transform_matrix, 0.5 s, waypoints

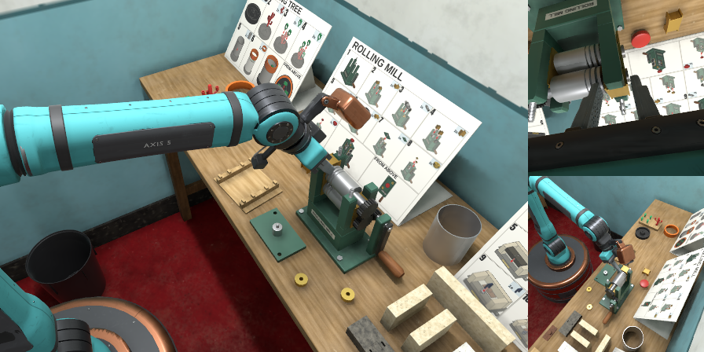R 702 -166 196, 58 -9 -81, 16 99 0, 38. Camera 226 -553 800, 43 53 -73, 77 -64 0
matrix: -0.797 0.157 0.584 0.702 0.127 0.988 -0.092 -0.166 -0.591 0.001 -0.807 0.196; gripper: 0.038

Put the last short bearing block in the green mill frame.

matrix: -0.797 0.157 0.584 0.693 0.127 0.988 -0.092 -0.135 -0.591 0.001 -0.807 0.235; gripper: 0.045
